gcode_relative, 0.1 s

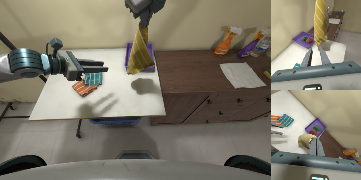R 580 -32 1214, 55 2 -83, 51 -80 32, 2. L 518 150 1050, 50 -67 -55, -80 -60 0, 31. Base. Head 0 56. Camera 126 2 1444, 56 0 -83, 0 -100 0

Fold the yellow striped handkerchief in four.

T1 G91 G1 X1.3 Y0.5 Z0.4 A2.3 B0.6 C-3.1 S0.0
